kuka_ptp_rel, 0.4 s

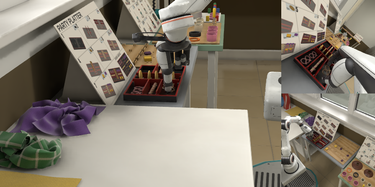R joints -46 21 103 -67 99 101, 489 236 777, 1 -11 -99, 31 -95 11, 24, tips 21 36 176, 21 99 178, 9 63 94, -14 59 84, -30 58 76. Torso joints 316. Base. Camera 169 1582 1266, 27 -89 -35, -96 -28 -4

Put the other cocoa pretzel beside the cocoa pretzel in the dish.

PTP_REL {A1 0.87, A2 -1.23, A3 2.21, A4 3.29, A5 -5.09, A6 2.11}
GRIP(8.3)
